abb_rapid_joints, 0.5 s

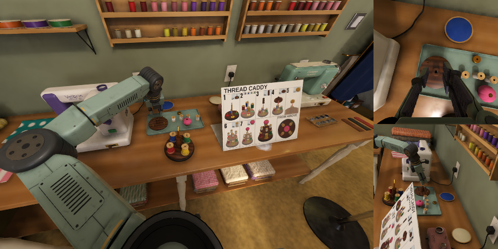R joints -51 100 82 101 100 82 -59, 830 4 103, 42 5 -91, 12 -99 0, 32. Torso joints 562. Base. Camera 237 -20 537, 71 -18 -68, -25 -97 0
MoveAbsJ [-50.6,99.7,82.5,101.0,100.2,82.1,-59.1], vmax, fine, tool0;
g_MoveTo 31.5;
Set_torso [562.5];
Set_base [0.0,0.0,0.0];

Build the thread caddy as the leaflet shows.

MoveAbsJ [-50.6,98.7,83.9,101.8,101.9,80.9,-59.9], vmax, fine, tool0;
Set_base [-0.1,0.1,0.0];
